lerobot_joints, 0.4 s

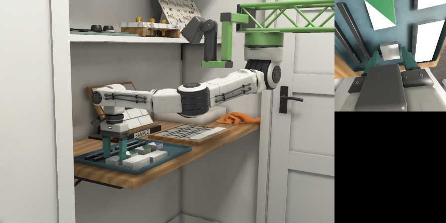R joints -84 79 88 78 -79 -90 92, 737 368 35, 0 0 -100, -100 -7 0, 63. Torso joints 395. Base. Camera -282 1457 438, 58 -80 -16, -81 -58 1
{"j1.pos": -83.7, "j2.pos": 79.5, "j3.pos": 88.0, "j4.pos": 77.6, "j5.pos": -79.1, "j6.pos": -89.8, "j7.pos": 92.0, "grip.pos": 67, "t1.pos": 394.6, "forward.pos": 0.0, "left.pos": 0.0, "turn_left.pos": 0.0}

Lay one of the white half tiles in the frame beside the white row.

{"j1.pos": -83.6, "j2.pos": 79.1, "j3.pos": 88.2, "j4.pos": 77.4, "j5.pos": -78.8, "j6.pos": -89.5, "j7.pos": 92.1, "grip.pos": 67, "t1.pos": 394.6, "forward.pos": 0.0, "left.pos": -0.1, "turn_left.pos": 0.0}
